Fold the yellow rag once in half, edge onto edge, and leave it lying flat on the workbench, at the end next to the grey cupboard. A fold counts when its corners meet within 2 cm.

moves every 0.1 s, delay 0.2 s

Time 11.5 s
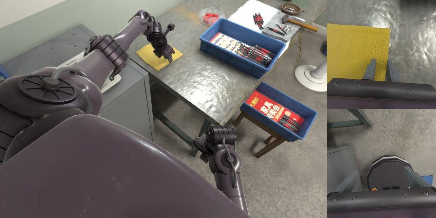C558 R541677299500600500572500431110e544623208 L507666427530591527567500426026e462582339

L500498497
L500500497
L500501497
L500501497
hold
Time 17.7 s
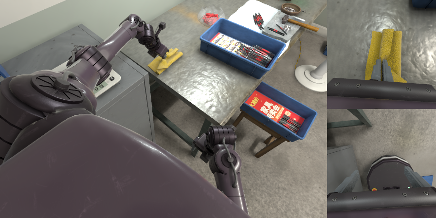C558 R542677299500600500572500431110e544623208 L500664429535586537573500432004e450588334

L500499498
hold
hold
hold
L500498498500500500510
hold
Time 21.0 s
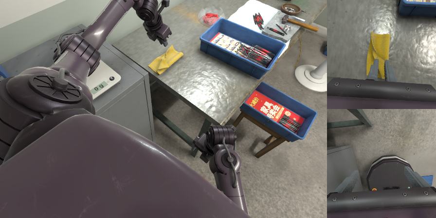C558 R542677299500600500572500431110e544623208 L501636421528591530574500433014e444581336

L520534481489500511500
L519534482490500511500
L515532484491500509500
L506529489495500505500
L498526494499500502500
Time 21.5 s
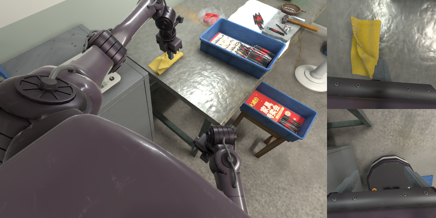C558 R541677299500600500572500431110e544623208 L510653413511599512573500432000e464580340

L492518498
L492508500
L490500501
L489495501
L487494501
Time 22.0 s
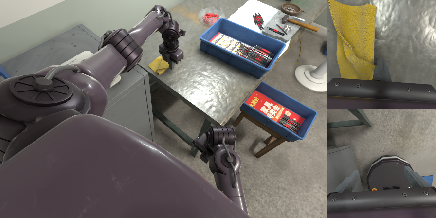C558 R541677299500600500572500431110e544623208 L510666411507599508573500432000e472579339

L484494501
L478494503
L474494505
L471495505
L472494505
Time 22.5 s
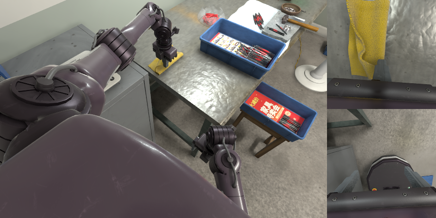C558 R541677299500600500572500431110e544623208 L501663413506599508573501432000e466579340

L476489504
L481481504
L494471505502500499500
L507463505503500497500
L518461507505500495500
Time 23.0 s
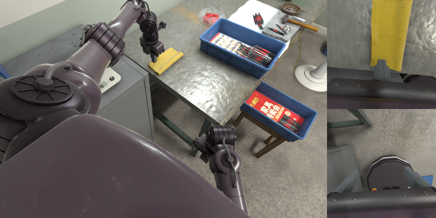C558 R542677299500600500572500431110e544623208 L487659417507599508573500432000e460576341

L525463509506500494500
L522470507505500495500
L517477505504500496500
L509487502503500498500
hold
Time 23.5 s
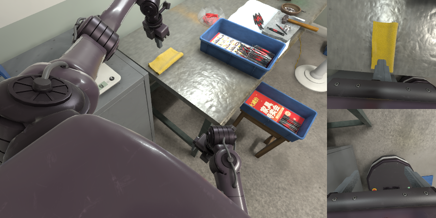C558 R542677299500600500572500431110e544623208 L496640423515598516573500432000e457573342

hold
hold
L496510494497500503526
L491523491493500506500
L489533489491500508500
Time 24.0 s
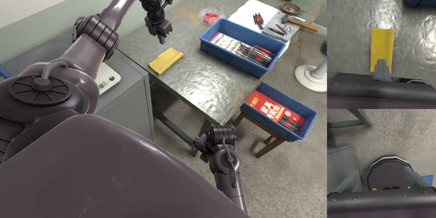C558 R541677299500600500572500431110e544623208 L499637424517597519573501432000e457572342

L487536488491500509500e536484503
L487535487492500508500e523496499
L488533485493500506500e508509497
L488526488496500503500e498517495
L490518493e494517495
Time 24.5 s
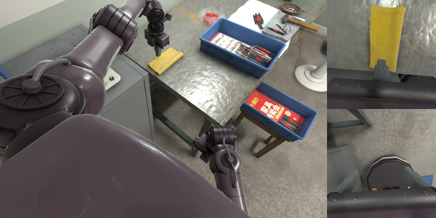C558 R541677299500600500572500431110e544623208 L493654419503600503573500432000e470567343

L491513497e495514496
L492509497e497510497
L493507497e497508497
L494506498e498507497
L495504497
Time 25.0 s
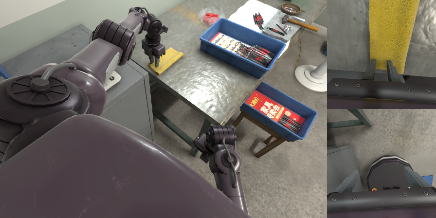C558 R541677299500600500572500431110e544623208 L488666417500600499573499432026e468575341

L498498497
L500487498502499499500e493509497
L503475499503500498500e486512496
R500499499 L506462502505500496500
L512454504506500495500
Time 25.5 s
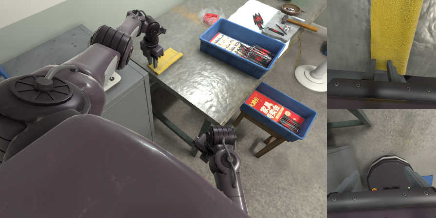C558 R541678299500600500572500431110e544623208 L486666417501600501574500432026e465579340

L518452506506500494500
L523457508505500494500
L522466509504500495500
L518475507503500496500
L510487503502500498500
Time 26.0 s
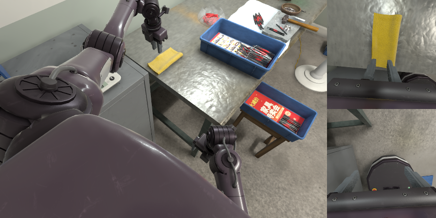C558 R542677299500600500572500431110e544623208 L494643421510599511573500432026e462579340

hold
L500498498
hold
hold
hold
L495501497499496500500
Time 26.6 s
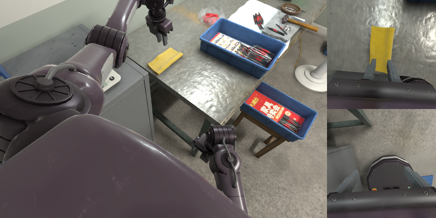C558 R542677299500600500572500431110e544623208 L499637424514598514573500432026e464577341

L490504496498491501500
L485507495497488502500
L483508494497486502500
L483508494496485502500
L484508494496485501500
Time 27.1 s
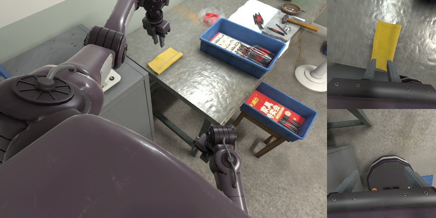C558 R542677299500600500572500431110e544623208 L494640423510599512582499443026e463577341

L484508494496485501500
L483509494496485502500
L483508494496485502500
L483508493496485502500
L483507494497485502500
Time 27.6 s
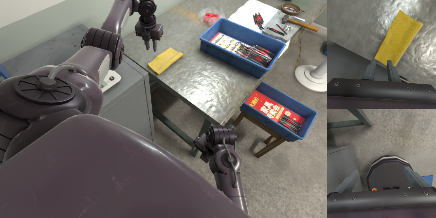C558 R542677299500600500572500431110e544623208 L485645421504600506595498470026e461578340

L484507494497486502500
L487506495497488501500
L491503495498492501500
L496501496499496501500
hold
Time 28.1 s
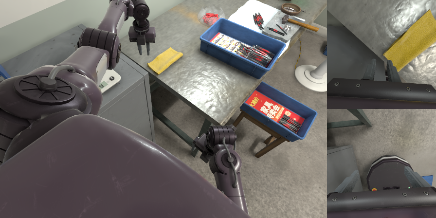C558 R542677299500600500572500431110e544623208 L476650419501600500600499495026e459578340

L501498498
hold
L500500497
L500509497
L500518498
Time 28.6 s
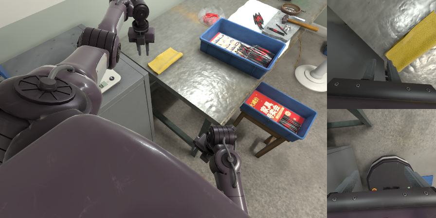C558 R542677299500600500572500431110e544623208 L476650419500600500600500497026e459578340

L500524498
L500526498
L498521498501499500500
L497515498
L497511497
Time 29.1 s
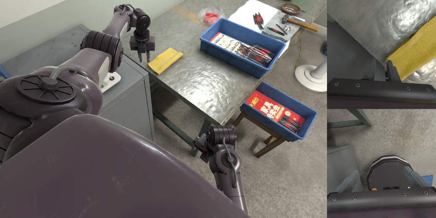C558 R542677299500600500572500431110e544623208 L476662418500600499600500497026e460580340

L498508497e502504498
L499505498e503504498
L500503497e502503498
Le501502499
hold
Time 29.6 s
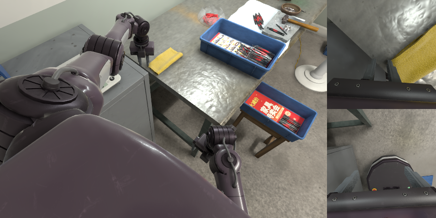C558 R542677299500600500572500431110e544623208 L475668419500600500600500498026e461582339

hold
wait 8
L500498497
L501488497
L502475498
L504462499
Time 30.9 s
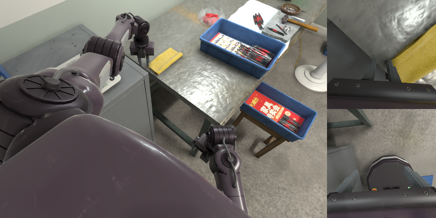C558 R542677299500600500572500431110e544623208 L475668419500600500600500498026e461583338

L508455499
L513453500
L516455501
L515463501
L511473500
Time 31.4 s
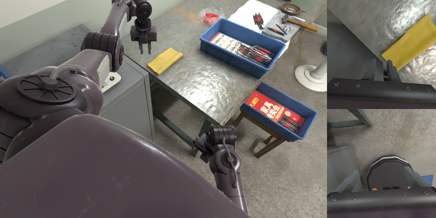C558 R542677299500600500572500431110e544623208 L479646420500600501600500498026e460580340

L506486498
L502495497
hold
hold
hold
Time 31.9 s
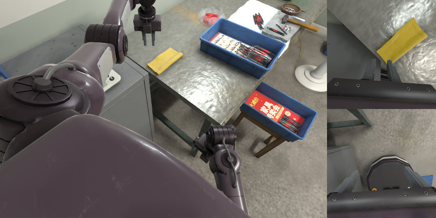C558 R542677299500600500572500431110e544623208 L483637421500600500600500498026e464575342

hold
hold
hold
hold
hold
